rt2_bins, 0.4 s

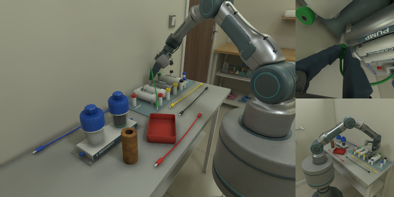R 733 30 88, 18 49 -85, -88 46 8, 11. Base. Camera -206 664 508, 75 -48 -46, -54 -84 0

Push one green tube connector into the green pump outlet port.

0 127 128 129 128 127 128 183 128 128 128
